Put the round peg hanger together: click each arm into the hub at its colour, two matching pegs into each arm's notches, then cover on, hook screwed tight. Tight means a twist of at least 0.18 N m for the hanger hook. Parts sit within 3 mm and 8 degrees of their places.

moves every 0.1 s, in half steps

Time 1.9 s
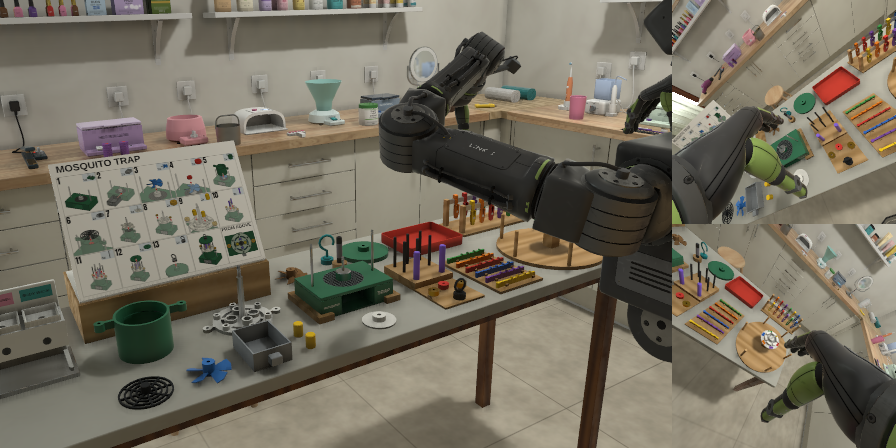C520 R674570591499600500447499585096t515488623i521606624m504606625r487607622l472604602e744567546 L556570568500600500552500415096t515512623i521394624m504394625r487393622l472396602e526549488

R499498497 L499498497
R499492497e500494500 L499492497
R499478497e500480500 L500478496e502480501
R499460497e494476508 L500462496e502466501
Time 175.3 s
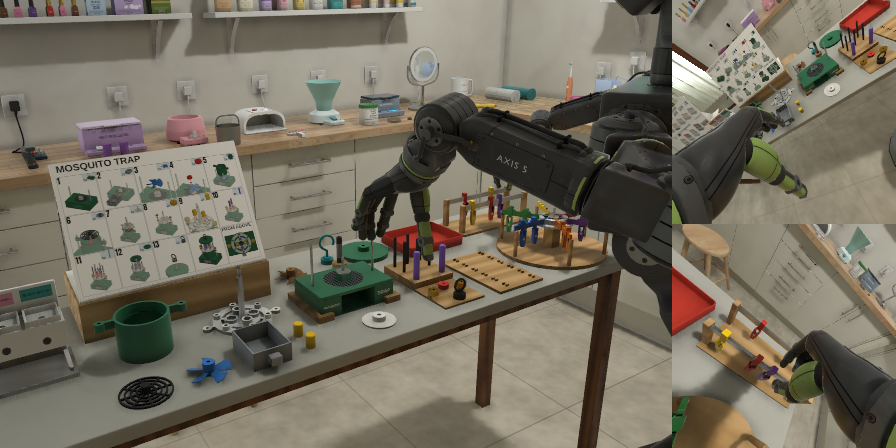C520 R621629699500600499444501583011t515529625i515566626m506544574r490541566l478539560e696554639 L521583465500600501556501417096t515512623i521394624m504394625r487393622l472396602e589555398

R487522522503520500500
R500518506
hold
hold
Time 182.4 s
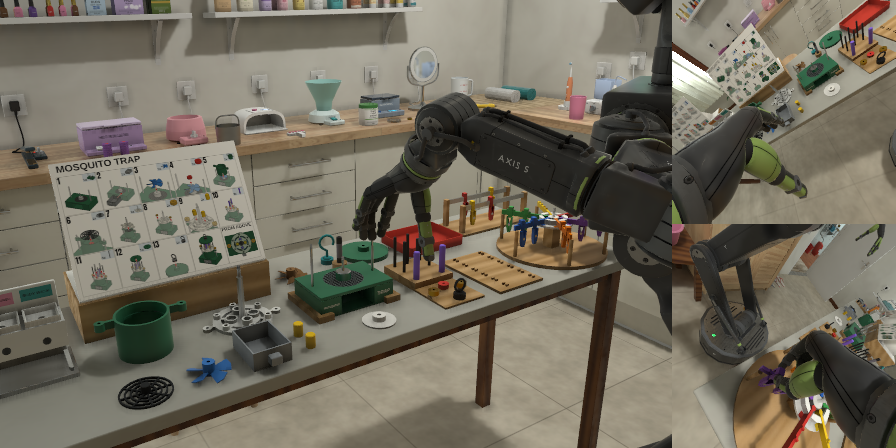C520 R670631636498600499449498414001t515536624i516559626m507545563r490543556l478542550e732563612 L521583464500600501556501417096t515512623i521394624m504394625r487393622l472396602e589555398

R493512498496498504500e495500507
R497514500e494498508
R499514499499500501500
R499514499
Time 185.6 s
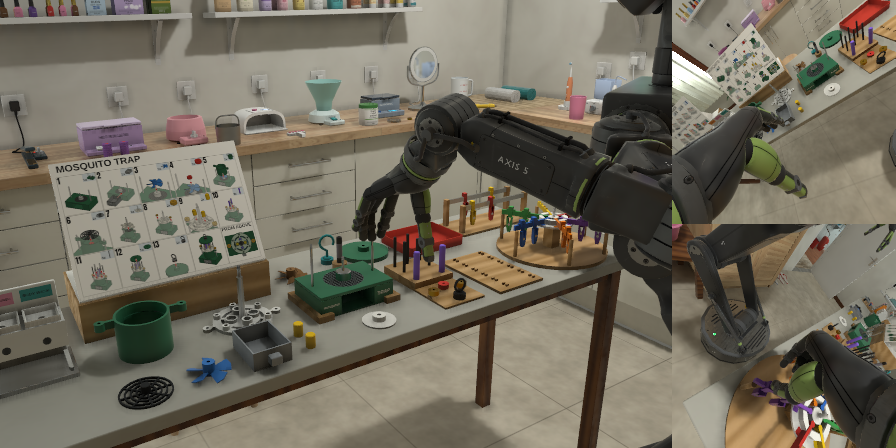C520 R667632630501600503449503414012t515528625i515566626m506543574r490540566l478539560e733562611 L521583464500600501556501417096t515512623i521394624m504394625r487393622l472396602e588555398

R492480509496506504500t498505500
R480472520497516503500t500501500e497506503
R459476542499534501500t501498500e485504519
R440484565500548500500e474496534
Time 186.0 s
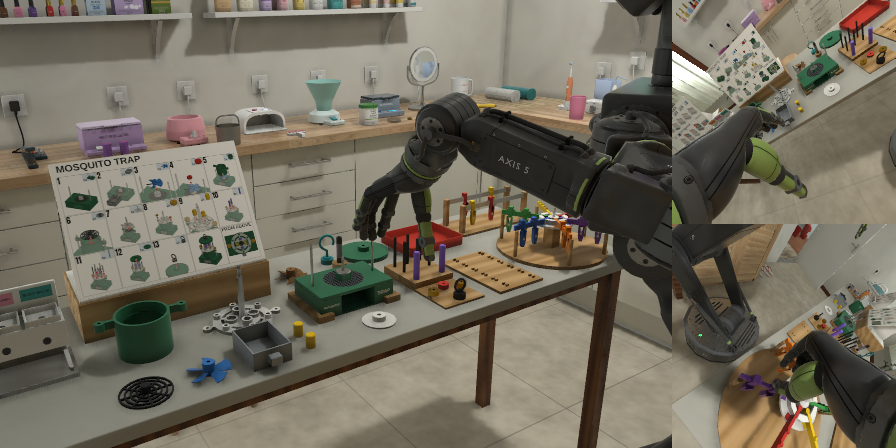C520 R661628637500600501435501424010t515530624i515566626m506543574r490540566l478539560e732563613 L521583464500600501556501417096t515512623i521394624m504394625r487393622l472396602e588555398

R423492582500562500500e465494542
R413498591500570500500t500499500
R410500594500574500500
R412502594501574499500
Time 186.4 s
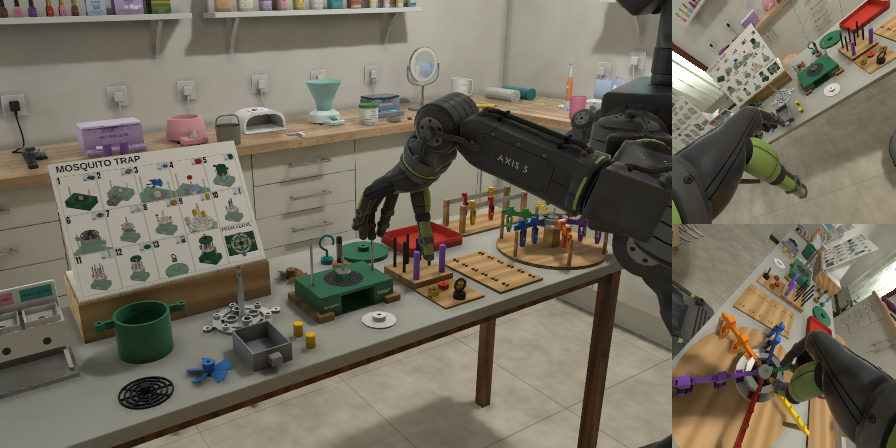C520 R643627656501600500406501466011t515529624i515566626m506543574r490540566l478539560e723560623 L521583465500600501556501417096t515512623i521394624m504394625r487393622l472396602e588555398

R411500595503574500500
R411498595503574500500
R411500595503574500500
R410500594503574500500
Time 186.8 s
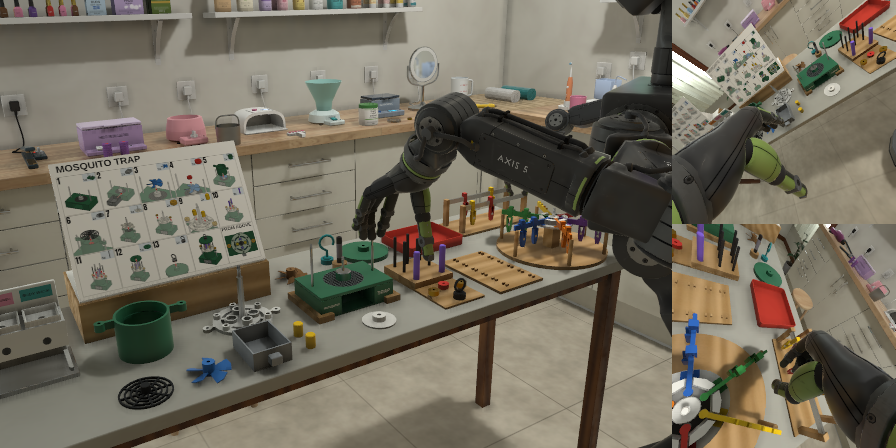C520 R624627677501600499402501521011t515529624i515566626m506543574r490540566l478539560e708554634 L521583465500600501556501417096t515512623i521394624m504394625r487393622l472396602e589555398

R408500595504574502500
R411500595504574502500
R412500594503572500500
R416502589503570500500
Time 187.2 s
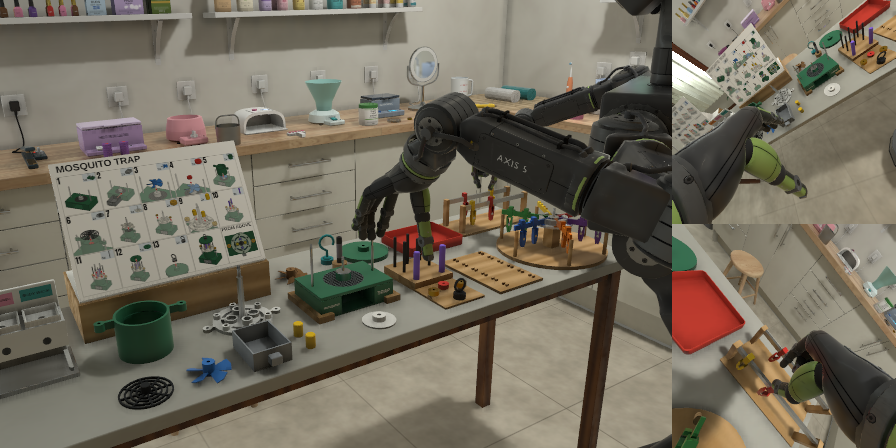C520 R604627697500600499426501568011t515529624i515566626m506543574r490540566l478539560e685551642 L521583465500600501556501417096t515512623i521394624m504394625r487393622l472396602e589555398

R428508575503560500500
R446516559503548500500
R470520535504528499500
R489522515504512499500
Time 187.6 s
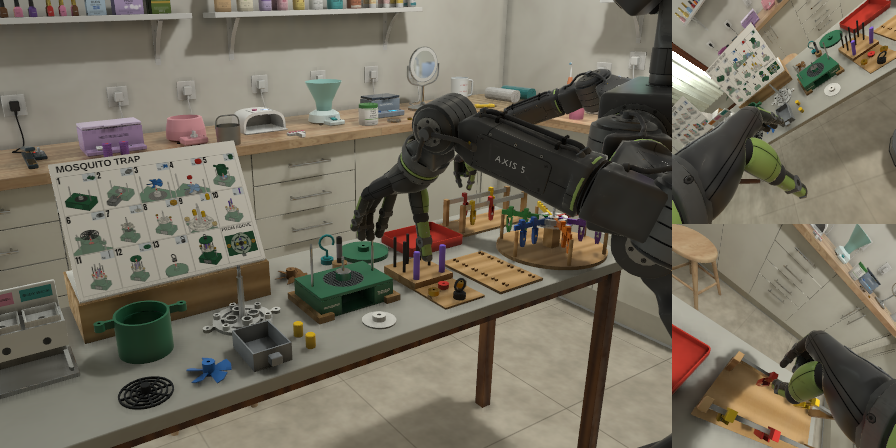C520 R594631707500600500449501586011t515529624i515566626m506543574r490540566l478539560e664553644 L520584465500600501556501417096t515512623i521394624m504394625r487393622l472396602e589555398

R501514504
hold
hold
R500500500500500500500
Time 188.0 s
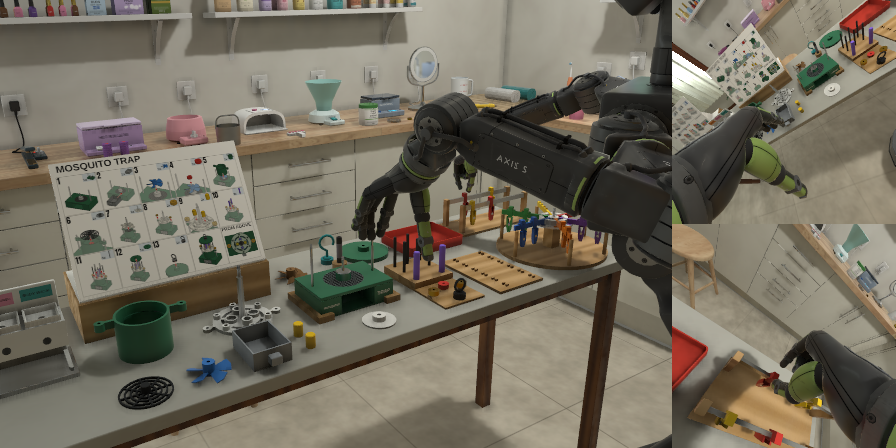C520 R594633708500600500450500586011t515529624i515566626m506543574r490540566l478539560e662554644 L520583465500600501556501417096t515512623i521394624m504394625r487393622l472396602e589555398

hold
R501498499
hold
hold
hold
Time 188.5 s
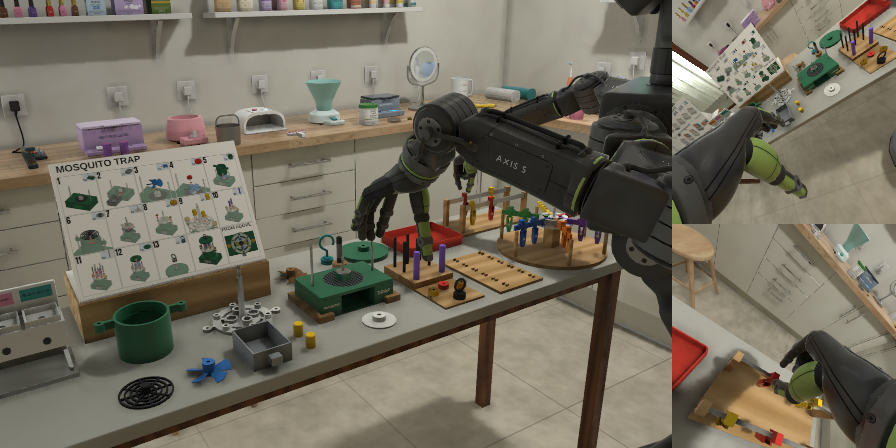C520 R594633708500600500450500586011t515529624i515566626m506543574r490540566l478539560e662554644 L520583465500600501556501417096t515512623i521394624m504394625r487393622l472396602e588555398

hold
hold
R504496499
hold
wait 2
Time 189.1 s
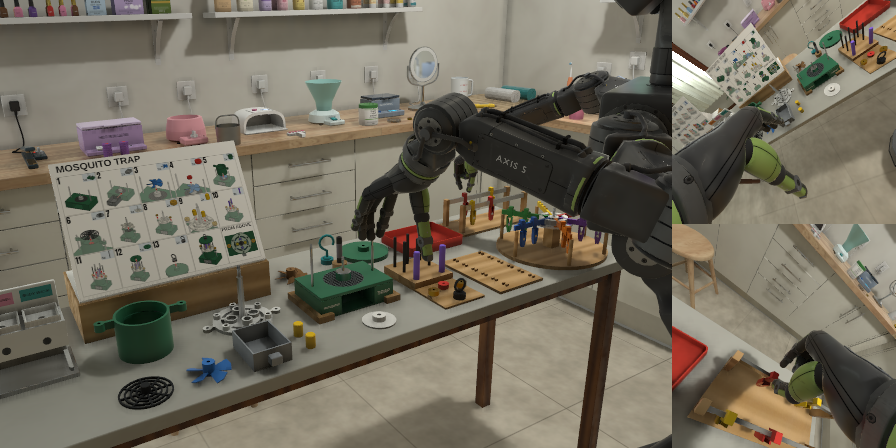C520 R594632708500600500450500586011t515529624i515566626m506543574r490540566l478539560e663554644 L520583465500600501556501417096t515512623i521394624m504394625r487393622l472396602e588555398

R503508497
R504518496
R504522496e504520499
R501520499
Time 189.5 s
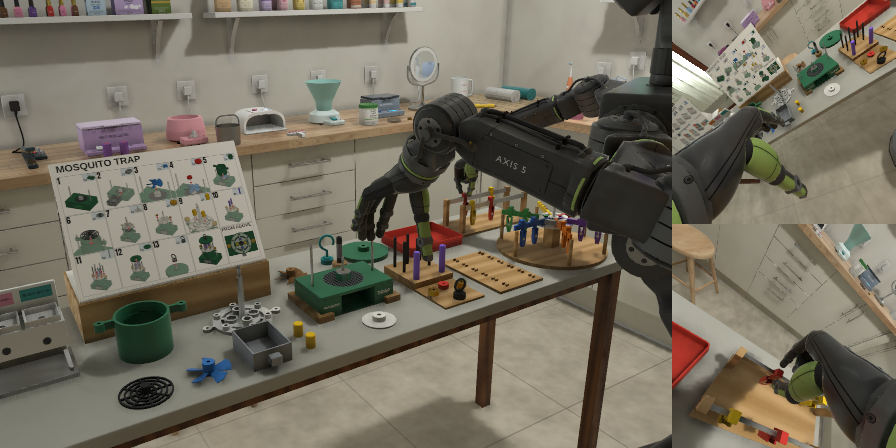C520 R595636707500600500450500586011t515529624i515566626m506543574r490540566l478539560e663556644 L520584465500600501556501417096t515512623i521394624m504394625r487393622l472396602e588555398

R503512500
hold
hold
Rt500505500i501494500
hold
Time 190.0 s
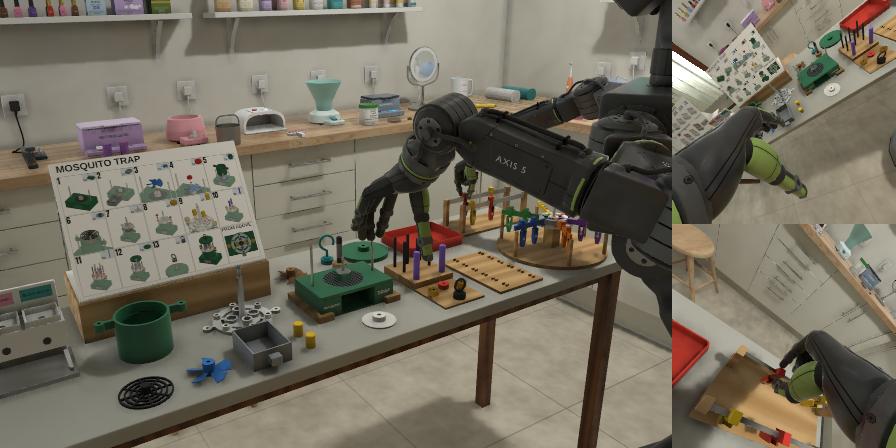C520 R595638707500600500450500586007t515531624i516563626m506543574r490540566l478539560e663558644 L520583465500600501556501417096t515512623i521394624m504394625r487393622l472396602e588555398

Rt500505500i501494500
Rt500505500i500494500
Rt500504500i500498500
Rt500501500i500496499
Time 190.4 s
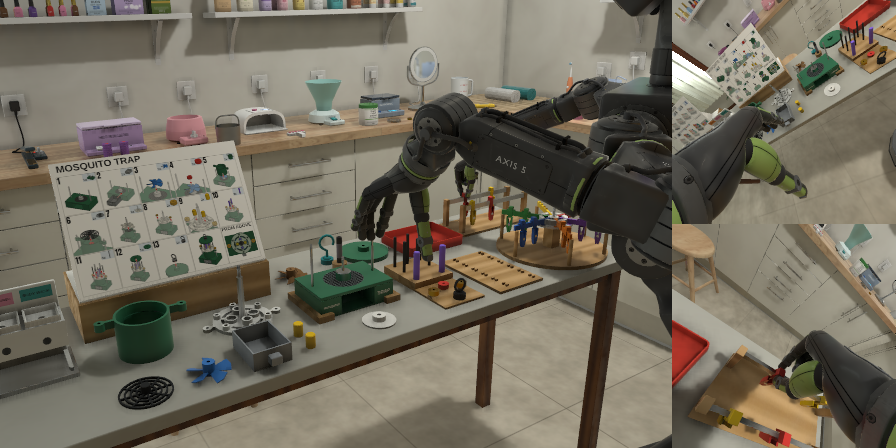C520 R595637707500600500450500586002t515535625i516560626m506543574r490540566l478539560e663558644 L520583465500600501556501417096t515512623i521394624m504394625r487393622l472396602e588555398

Rt500505498i501492497m500500499l501500499
Rt501509497i502488496m500500497r500500497l501500497
Rt501511496i502487495
Rm500500497r500500497l501500497
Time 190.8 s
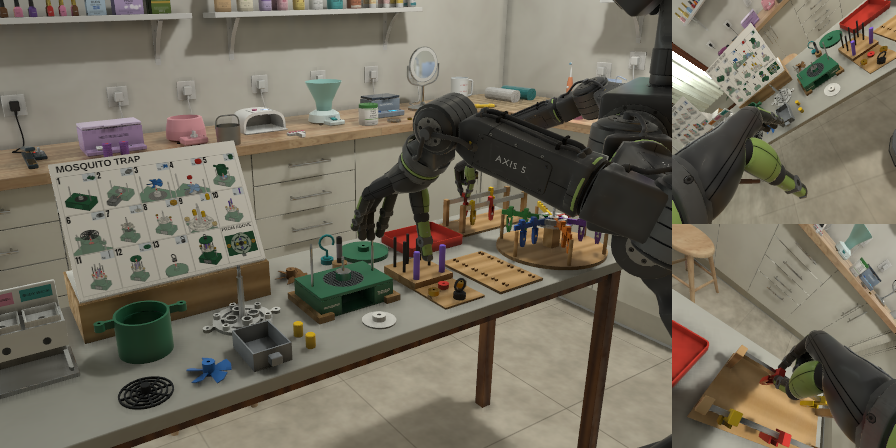C520 R595638707500600500450500586001t515535624i516558626m506543571r490540563l479539557e662558644 L520583465500600501556501417096t515512623i521394624m504394625r487393622l472396602e588555398

R503498497i502488496m500500497r500500497l501501497
Rm500500497
Rm500500497r500500497l500500498
Rm500500497r500501497l500500498
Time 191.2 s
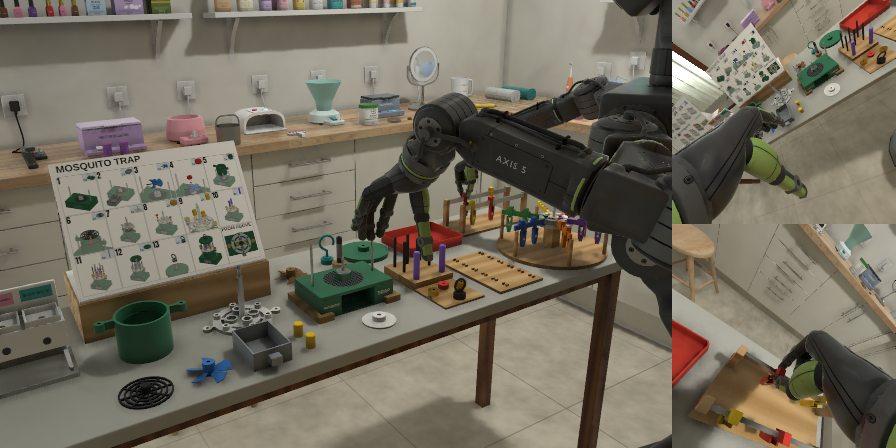C520 R595638707500600500450500586000t515536624i516559626m506544568r490540560l479539554e663558644 L520583465500600501556501417096t515512623i521394624m504394625r487393622l472396602e588555398

hold
R501490499m500500497r500501498l500501498
R501476499
R501450499
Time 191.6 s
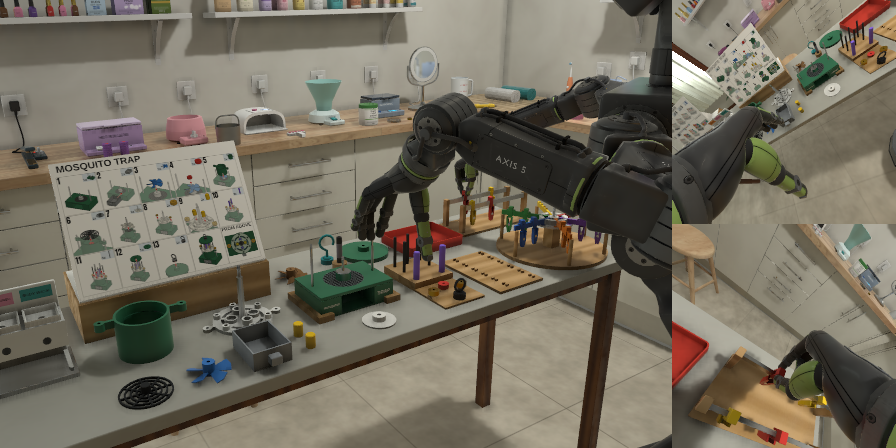C520 R595635707500600500450500586000t515536624i516558626m506544565r490541557l478540552e663557644 L520583465500600501556501417096t515512623i521394624m504394625r487393622l472396602e588555398

R501420499m500501498r500501499l500501499
R504406496500494500500
R515410490500482500500
R527430479499462501500r500501499
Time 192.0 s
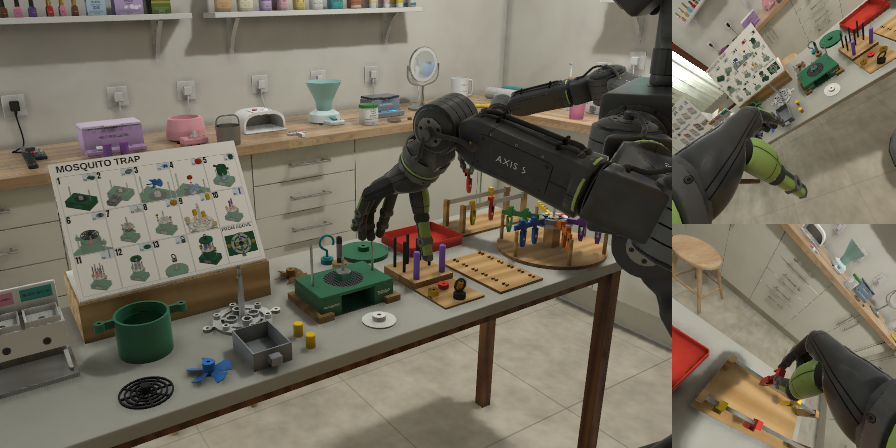C520 R597616706500600501442499581001t515535624i516558626m506545563r490542557l478541551e671550644 L520583465500600501556501417096t515512623i521394624m504394625r487393622l472396602e588555398

R544454469497440500500
R557472462497426500500e579506489
R560486460499422501500
R558494459499422501500
